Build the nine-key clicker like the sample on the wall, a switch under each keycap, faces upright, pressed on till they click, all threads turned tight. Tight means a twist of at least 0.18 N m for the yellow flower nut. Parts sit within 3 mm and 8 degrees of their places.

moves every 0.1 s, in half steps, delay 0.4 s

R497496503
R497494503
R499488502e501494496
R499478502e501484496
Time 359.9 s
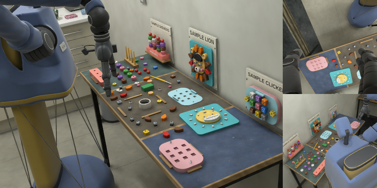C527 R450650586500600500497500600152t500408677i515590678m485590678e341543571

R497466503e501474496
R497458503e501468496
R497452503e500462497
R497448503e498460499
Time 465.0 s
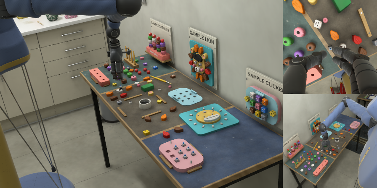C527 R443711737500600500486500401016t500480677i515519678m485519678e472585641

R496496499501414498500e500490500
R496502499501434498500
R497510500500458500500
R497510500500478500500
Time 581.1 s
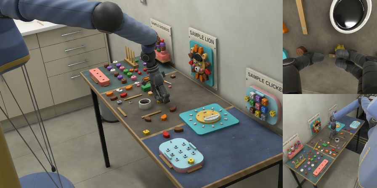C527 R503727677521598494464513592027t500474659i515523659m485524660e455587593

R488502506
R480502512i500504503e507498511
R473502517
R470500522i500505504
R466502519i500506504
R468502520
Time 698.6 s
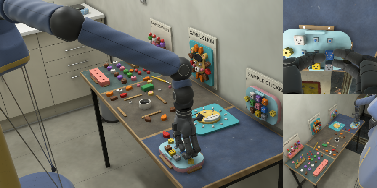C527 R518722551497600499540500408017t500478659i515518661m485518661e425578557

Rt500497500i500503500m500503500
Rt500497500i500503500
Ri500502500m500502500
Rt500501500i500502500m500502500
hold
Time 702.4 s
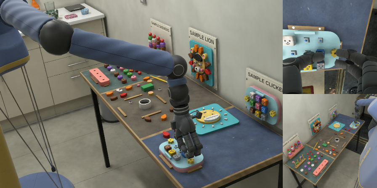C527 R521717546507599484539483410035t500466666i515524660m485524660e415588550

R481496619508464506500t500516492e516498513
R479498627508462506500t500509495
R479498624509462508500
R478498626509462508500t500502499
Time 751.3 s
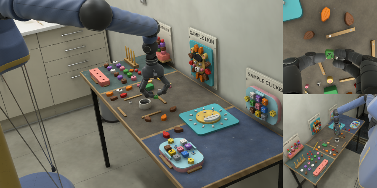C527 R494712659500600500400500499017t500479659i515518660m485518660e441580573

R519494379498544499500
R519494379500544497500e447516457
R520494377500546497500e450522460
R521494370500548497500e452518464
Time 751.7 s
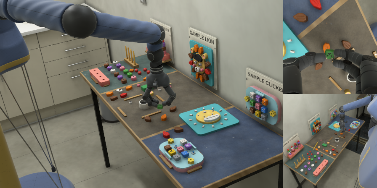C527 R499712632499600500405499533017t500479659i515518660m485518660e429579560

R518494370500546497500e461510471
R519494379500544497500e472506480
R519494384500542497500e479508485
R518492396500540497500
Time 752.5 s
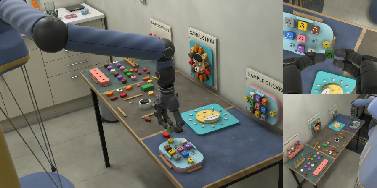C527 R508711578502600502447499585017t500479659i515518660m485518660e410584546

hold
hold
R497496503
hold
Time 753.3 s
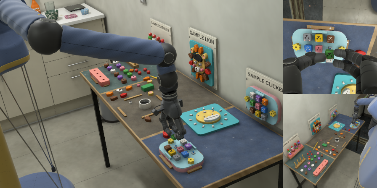C527 R510711569503600501458501591017t500479659i515518660m485518660e408584545

hold
R496510499
R497524497
R498530499
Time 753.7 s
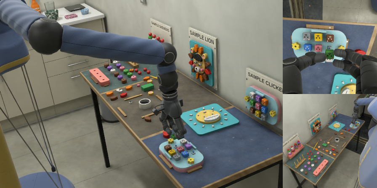C527 R510711570503600501458501591017t500479659i515518660m485518660e408584545

R497530500
R497520500e517508511
R497512500
R497508500
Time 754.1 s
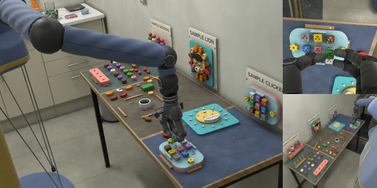C527 R510715569503600501457501591017t500479659i515518660m485518660e410583546

R497506500
R496504502
R496504502
hold
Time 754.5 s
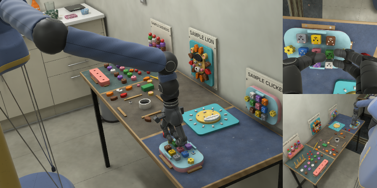C527 R510720569503600501458501591017t500479659i515518660m485518660e412584547

hold
Rt500508495i500494497m500494498
Rt500504498i500497499m500497499
Rt500499500i500501500m500501500
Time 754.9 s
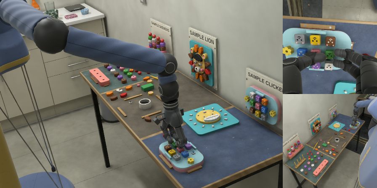C527 R510721569504600501458501591017t500479659i515518660m485518660e412584547

Rt500498500i500502500m500502500
R497498500t500497500i500503500m500503500
hold
hold
R497494500t500497501
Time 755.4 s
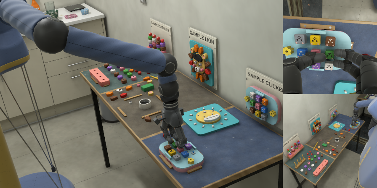C527 R510721569503600501458501591017t500479659i515519660m485519660e412584547

R497490500
R497484500t500498501
R496478502t500501500
R489484517502500504500t500502500
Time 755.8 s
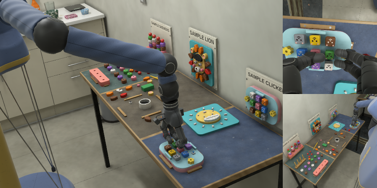C527 R510721569504600501458501591022t500477658i515521661m485521660e412584547

R481496533504500511500
R485504529
R493508512502498504500
R494512501
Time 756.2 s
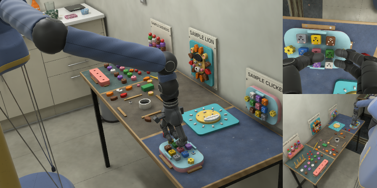C527 R510719569504600501457501590024t500475659i515521661m485521660e411584547

R497518497
R497528495
R498540496
R497540497e532496524
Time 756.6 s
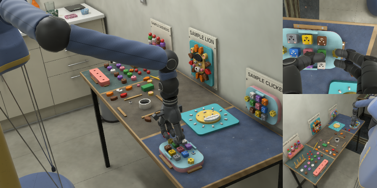C527 R508720574498600503457497590022t500477659i515521661m485521660e414583549

R494536501t500495508e528494520
Rt500494510
R494534501t500493511
R494532501t500489513i500503500m500503500
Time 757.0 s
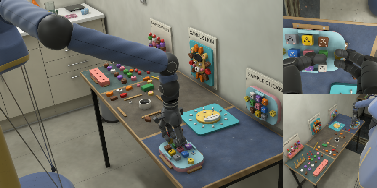C527 R508723573499600501457498590018t500481651i515521660m485521660e417582551

R493512502t500487515i500504501m500504501
R495488503t500484516
R495472503t500483514i500501500m500501500
R495464503t500484511
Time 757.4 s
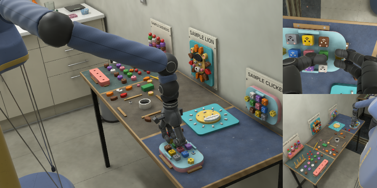C527 R508723573500600501457499590017t500482651i515521660m485521660e417582551

R490460515t500489506
R487458536500500500500t500503497e497506497
R479470570t500509492
R474488605t500509492
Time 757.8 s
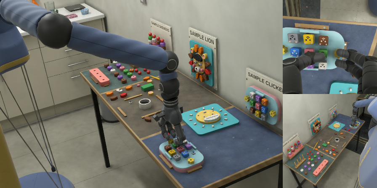C527 R508720574499600502457498590028t500474662i515525660m485525660e415581549

R471498621
R470500623498498499500t500503498e538502526
R469498621e537506527
R469496621500500500500
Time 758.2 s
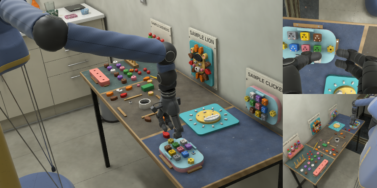C527 R506713581499600502457498590033t500469664i515524660m485524660e412582547

R469496621500500500500
R467498623500498500500
R469496621
R470496620
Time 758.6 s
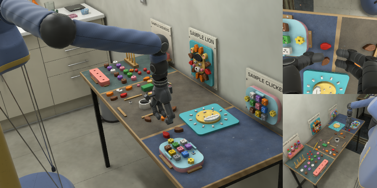C527 R500713608500600500456500590027t500474659i515524660m485524660e418582552

R470498620
R469498621502498501500
R469496621
R470496620
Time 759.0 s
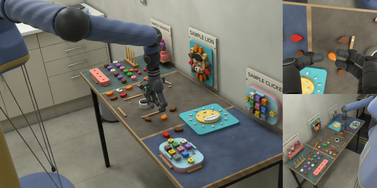C527 R494713635500600500455501590027t500475659i515524660m485524660e429580561

R469496621e564494586
R470498620500498500500e562494592
R471496621e560494598
R468496618e553500597
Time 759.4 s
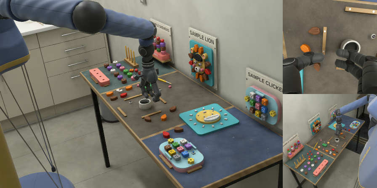C527 R487713665500600500455500589027t500475659i515524660m485524660e446579580

R470494620e549500599
R470498620502498501500e545502603
R471496621e541502608
R470498620e536502611
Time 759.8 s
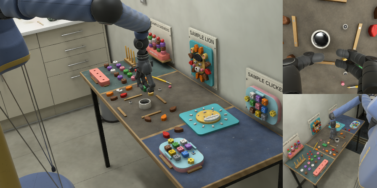C527 R481713689500600499454501589027t500475659i515524660m485524660e457578596

R468498618e530506612
R469496621501498498500
R470496620e520506614
R468496618e514504617
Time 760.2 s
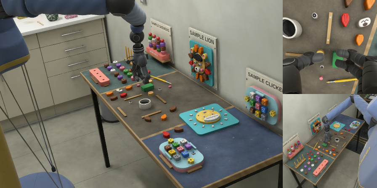C527 R475713716500600500453500588027t500475659i515524660m485524660e467578620

R470496620500498500500e508510617
R470496623e503508621
R468502618e497514611
R470494623e492510612
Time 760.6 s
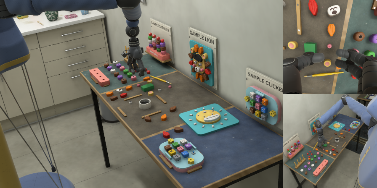C527 R469713743500600500452500588027t500475659i515524660m485524660e473578647

R471494615e487512608
R473496607501498498500e483508597
R477506579e484514580
R486508553
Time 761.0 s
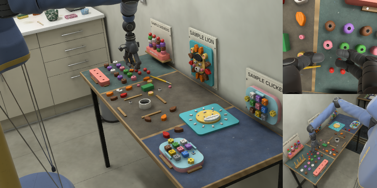C527 R462713773500600499452500588027t500475659i515524660m485524660e473580680

R492510522
R497500507
hold
hold
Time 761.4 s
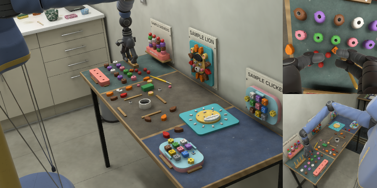C527 R457714794500600499451501587027t500475659i515524660m485524660e470582698

hold
hold
R498498499
R498498496
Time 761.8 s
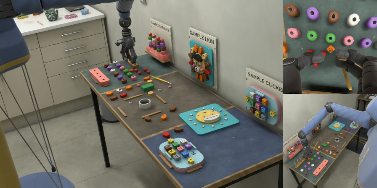C527 R456715795500600500451500587027t500475659i515524660m485524660e470582699

hold
hold
hold
R497520500
R497540500
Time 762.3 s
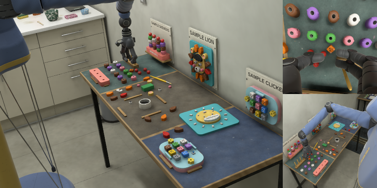C527 R456715795500600500451500587027t500475659i515524660m485524660e470583698

R497548500
R500542500
R498534499
R496520499
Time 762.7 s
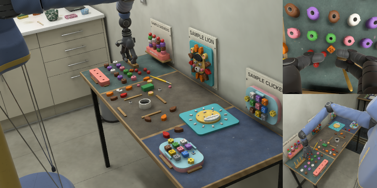C527 R456717795500600500451500587027t500475659i515524660m485524660e470584699

R496510499e498504506
R498506499e499504502
Re499506502
hold
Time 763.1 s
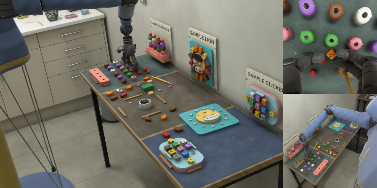C527 R457727795500600499451500587027t500475659i515524660m485524660e469590700

R497498500
hold
Rt500503500i500496500m500496500
R497496500t500504500i500495500m500495500
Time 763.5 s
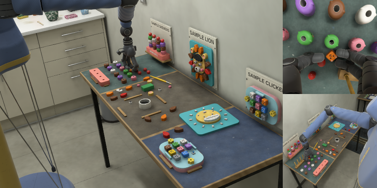C527 R457729795500600500451500587027t500475659i515524660m485524660e469591701

Rt500504500i500495500m500495500
Rt500504500i500495500m500495500
Rt500499500i500495500m500495500
Rt500501498i500498499m500498499
